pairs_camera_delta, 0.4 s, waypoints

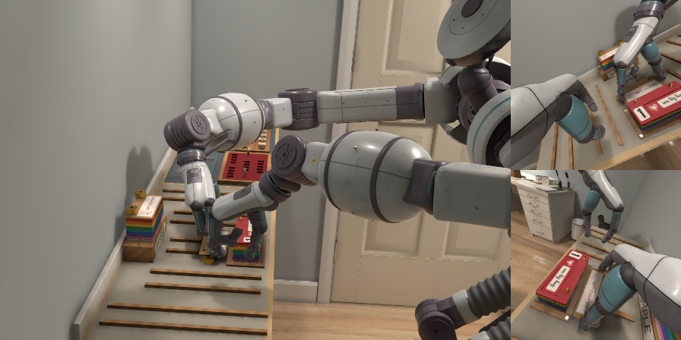R -90 148 1452, 24 92 32, -4 34 -94, 81, tips 22 -11 153, 22 126 154, 9 54 93. L -41 162 1294, -4 88 47, 100 6 -2, 22, tips 22 -29 153, 23 -87 155, 9 -54 93. Base. Camera 681, 4 -94 -35

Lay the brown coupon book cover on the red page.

R: position x=+0 y=+0 z=+0 grip=-3 thumb thumb_x=-1 thumb_y=+3 thumb_z=+0 index index_x=+0 index_y=+0 index_z=-1 middle middle_x=+0 middle_y=+0 middle_z=+0 | L: grip=+1 thumb thumb_x=+0 thumb_y=-1 thumb_z=+0 index index_x=+0 index_y=+0 index_z=+1 middle middle_x=+0 middle_y=+0 middle_z=+0
